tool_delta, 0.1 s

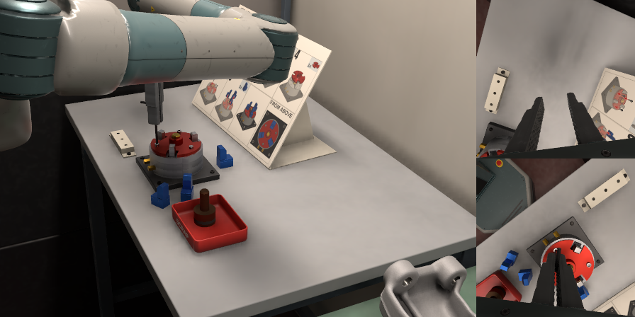R -170 593 1268, 0 100 0, 34 0 94, 4. L -179 587 1539, 0 100 0, 58 0 81, 39. Base. Camera 735, 1 48 88, 100 -1 0

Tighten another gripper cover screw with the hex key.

R501500500500501432496 L500500500500500500500 B500500500
